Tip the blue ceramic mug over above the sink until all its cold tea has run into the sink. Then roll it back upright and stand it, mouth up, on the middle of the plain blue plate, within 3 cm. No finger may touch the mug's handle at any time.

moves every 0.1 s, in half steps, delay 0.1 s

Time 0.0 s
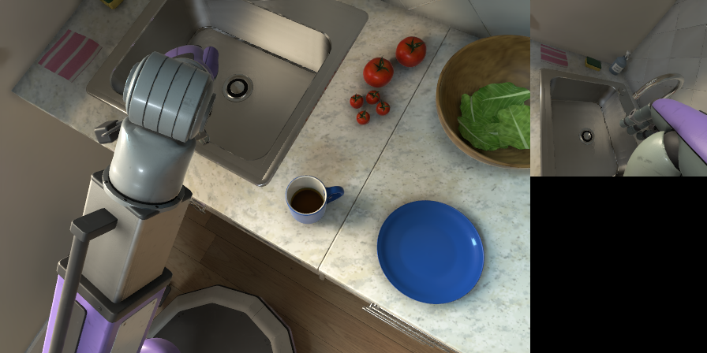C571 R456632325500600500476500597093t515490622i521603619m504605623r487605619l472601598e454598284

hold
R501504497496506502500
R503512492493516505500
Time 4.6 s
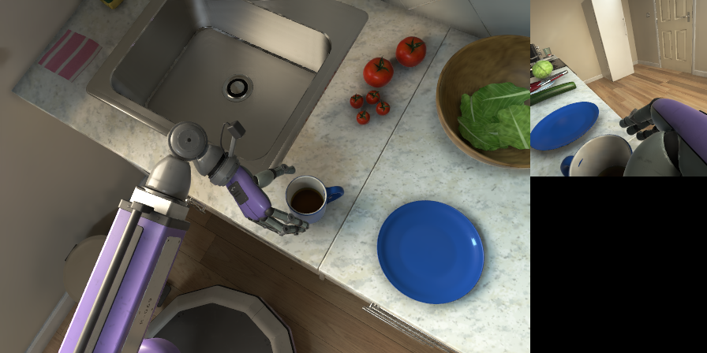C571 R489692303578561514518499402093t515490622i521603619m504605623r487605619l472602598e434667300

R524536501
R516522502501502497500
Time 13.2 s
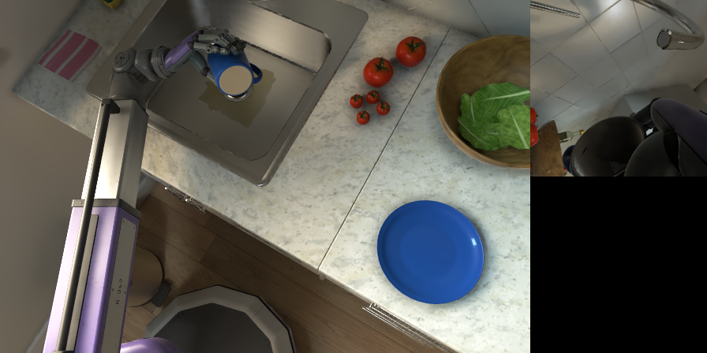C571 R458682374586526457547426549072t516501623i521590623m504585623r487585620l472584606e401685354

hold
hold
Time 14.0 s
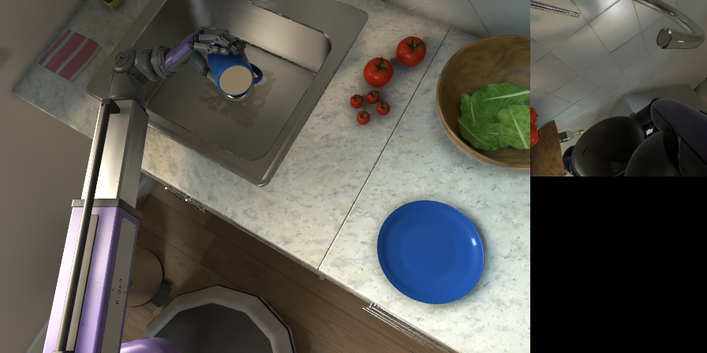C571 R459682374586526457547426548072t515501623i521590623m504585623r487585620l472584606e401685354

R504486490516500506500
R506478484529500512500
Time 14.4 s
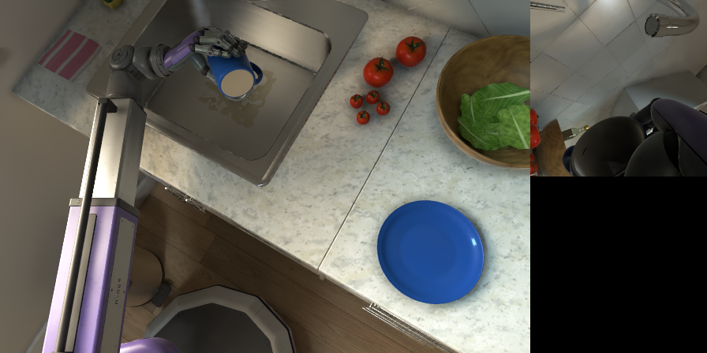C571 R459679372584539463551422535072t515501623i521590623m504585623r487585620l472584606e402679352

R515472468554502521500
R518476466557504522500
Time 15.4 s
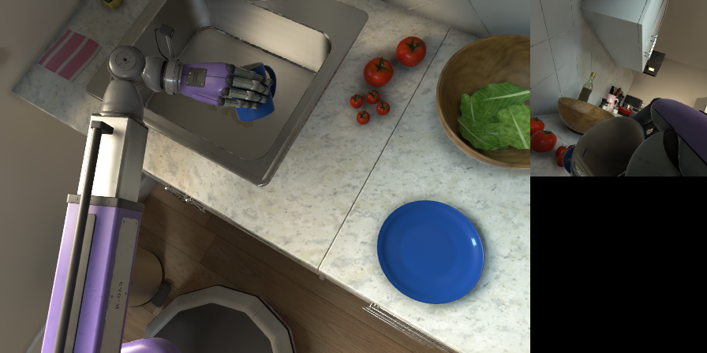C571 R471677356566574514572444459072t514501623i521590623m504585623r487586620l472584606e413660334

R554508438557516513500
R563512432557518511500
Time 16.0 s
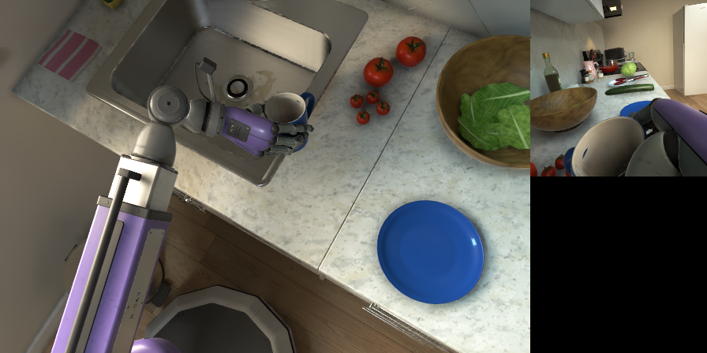C571 R490680337565563544564486425072t513501623i522590623m504585623r488586620l472584606e429659313

R600506406528522499500
R600500406513520499500
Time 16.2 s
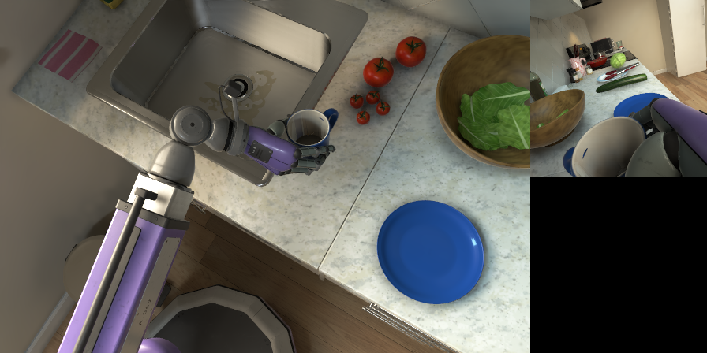C571 R503681326569555547558498418072t513501623i522590623m504585623r488586620l472584606e440661301

R601500405504518500500t503542492i499482501
R601500405500516500500
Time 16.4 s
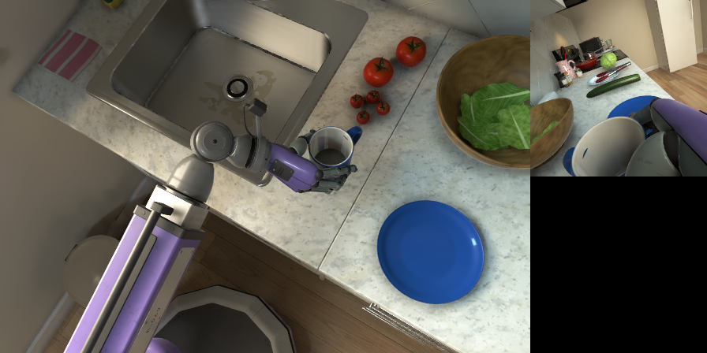C571 R512682316571554544553501415072t513501623i522590623m504585623r488586620l472584606e448661295

R601502405497514499500
R599504404497512499500
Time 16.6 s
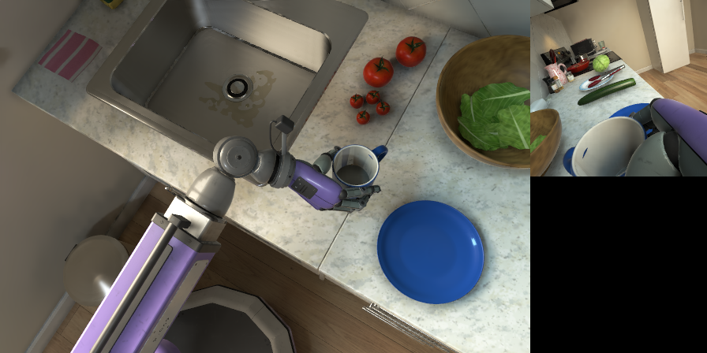C571 R523682307573554541549501413072t514501623i522591623m504585623r488586620l472584606e456662290

R599508404t504542492r500493500
R599514404497506499500
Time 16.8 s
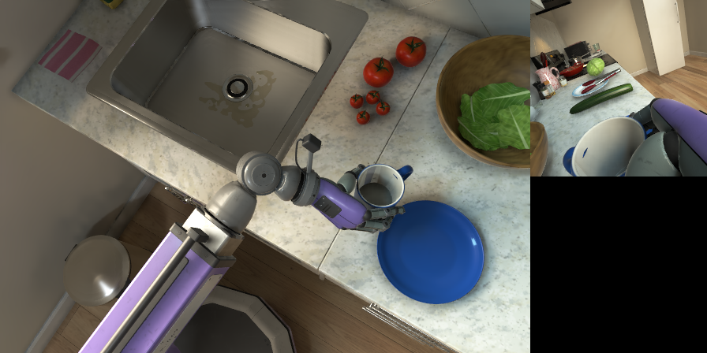C571 R530683300574554539546501411072t514501623i522591622m504585623r488586620l472584606e460662287

R596522408
R584532421
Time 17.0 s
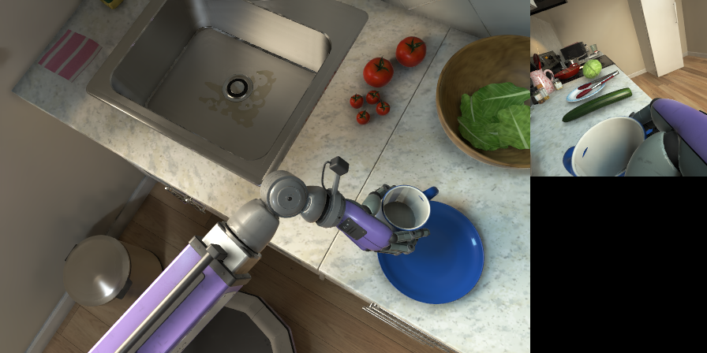C571 R539685290575554538545500411072t515501623i521591622m504585623r488586620l472584606e467663280

R566538435
R545538457
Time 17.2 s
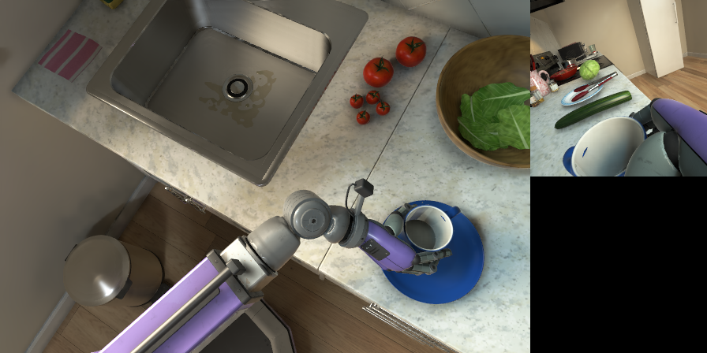C571 R549689281575554538545500411072t515501623i521591622m504585623r488586620l472584606e477667271

R524534475
R508520492
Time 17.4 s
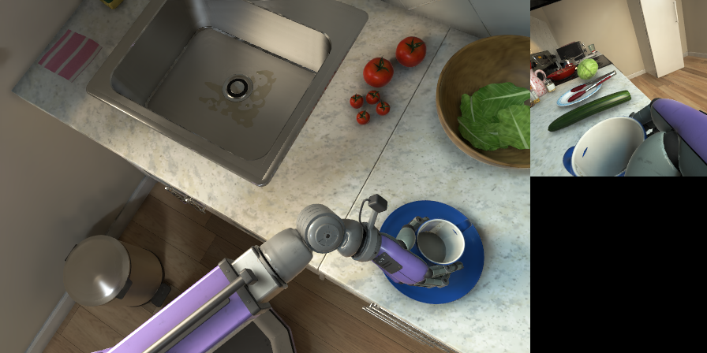C571 R552693278575554538545500411072t515501623i521591622m504585623r488586620l472584606e479670269

hold
R498498501500500500500
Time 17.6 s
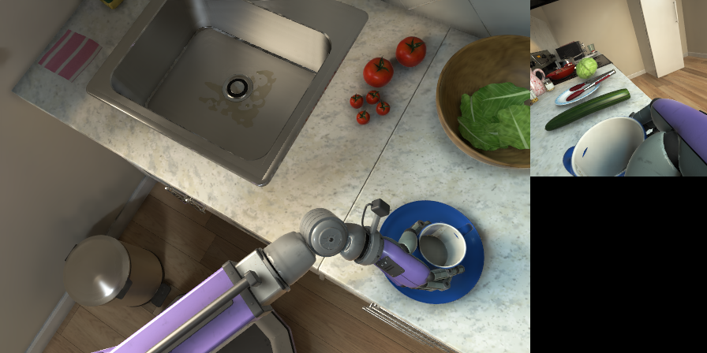C571 R552694278575554537545500411072t515501623i521591622m504585623r488586620l472584606e480671269

hold
hold
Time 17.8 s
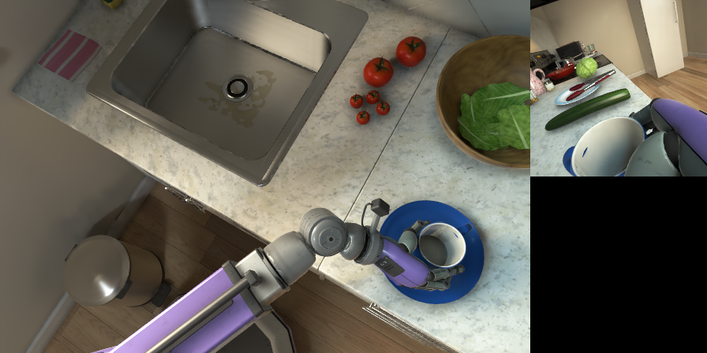C571 R552694278575554537545500411072t515501623i521591622m504585623r488586620l472584606e480671269

R498500501
R498504501
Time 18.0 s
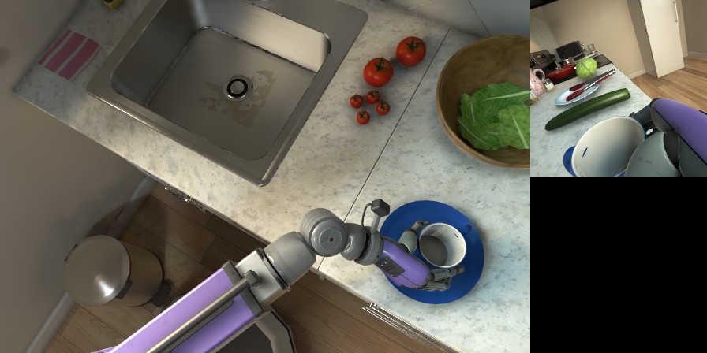C571 R552694278575554537545500411072t515501623i521591622m504585623r488586620l472584606e480671269

R498508501
R497510499
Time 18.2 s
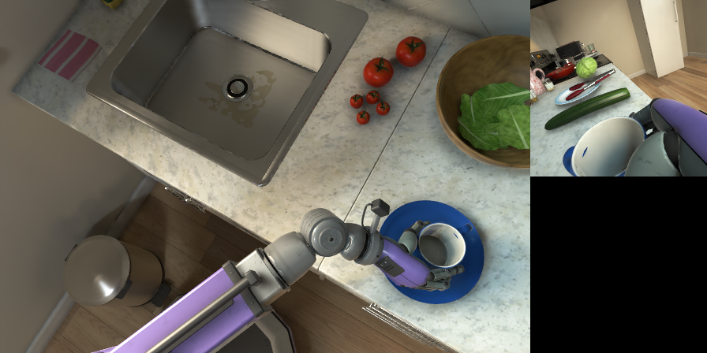C571 R552695278575554537545500411072t515501623i521591622m504585623r488586620l472584606e480672269

R497510499
R497510499
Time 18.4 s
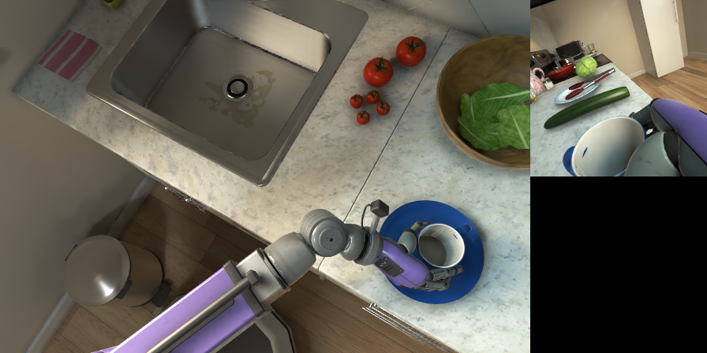C571 R552696278575554537545500411072t515501623i521591622m504585623r488586620l472584606e480673269

R498510501t504542492i499481501
R498510501
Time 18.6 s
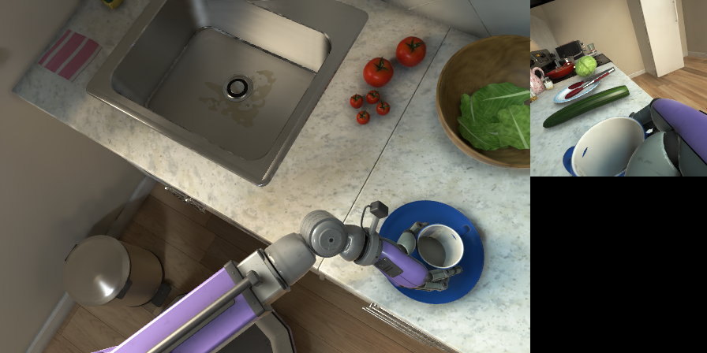C571 R552697278575554537545500411072t515501623i521591622m504585623r488586620l472584606e480674269

R498510501
R497510499
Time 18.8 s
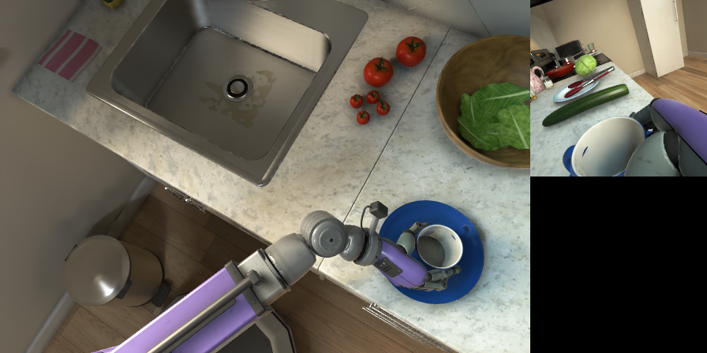C571 R552699278575554537545500411072t516501623i521590622m504585623r488586620l472584606e480675269

R498498501
R500496500
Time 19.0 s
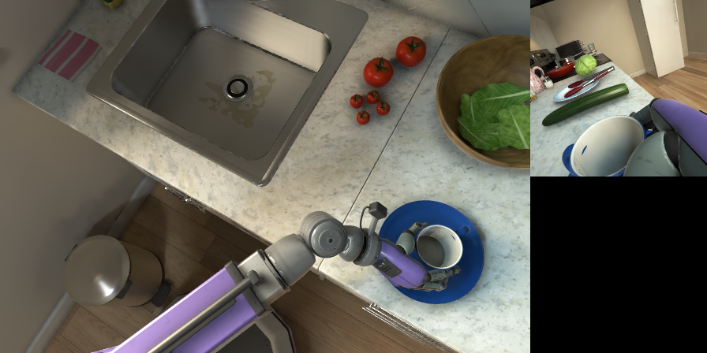C571 R552699278575554537545499411071t518501623i521590622m504585623r488586620l472584606e480675269

Rt500542492
hold
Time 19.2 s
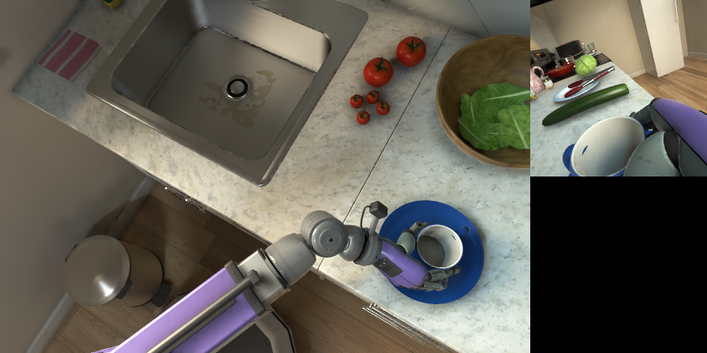C571 R552699278575554537545499411071t518501623i521590622m504585623r488585620l472584606e480675269

Rt499542491
hold
